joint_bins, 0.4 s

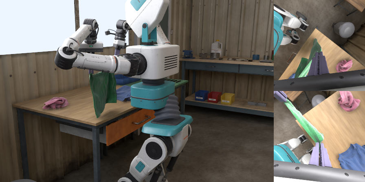R joints 141 23 -101 114 -50 73 39, 324 -11 1088, 15 15 -98, 71 -70 0, 4. L joints 104 60 -61 127 -63 107 31, 322 212 1083, 15 -14 -98, 70 71 0, 2. Torso joints 315. Base. Camera -670 1351 1303, 51 -83 -22, -85 -52 0

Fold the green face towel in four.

128 128 128 127 129 129 127 0 128 129 129 128 128 127 126 0 128 128 128 128
